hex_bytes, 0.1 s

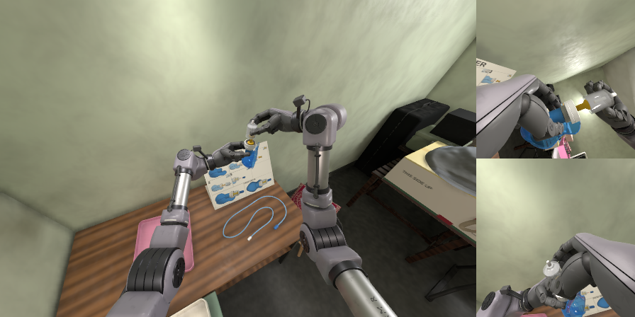R 49 301 452, -86 51 -7, -6 4 100, 28, tips 15 25 124, 22 68 125, 5 68 125, -12 43 56, -28 41 51. L 37 393 451, 94 -25 -24, -29 -15 -95, 22, tips 9 -25 124, 22 -61 125, 5 -63 124, -12 -44 56, -28 -40 51. Base. Head -13 44. Camera 866, 0 70 72, 100 0 0

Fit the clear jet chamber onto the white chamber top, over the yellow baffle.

7D080281C800800800DC5800800800800800800800800800800800800800800800800800800800800800EE6800800800800800800800800800800800800800800800800800800800800
